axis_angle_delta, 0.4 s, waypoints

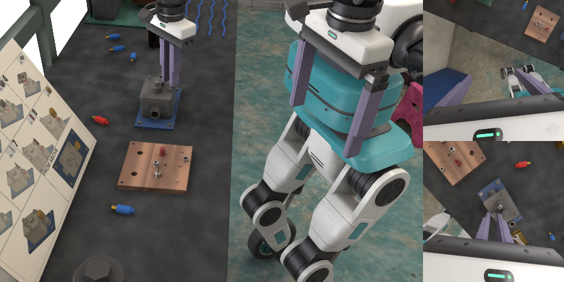R 416 -199 101, 0 0 -100, 31 -95 0, 19. L 370 310 305, 0 0 -100, 0 -100 0, 128. Base. Camera 802 740 727, -37 -68 -63, -90 44 6

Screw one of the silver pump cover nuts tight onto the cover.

right position: 0.1 0.0 -1.4; rotation: 0.00 0.00 1.00 5.5; gripper: 0.0
left position: 0.0 0.0 0.0
base: 0.0 0.0 0.0
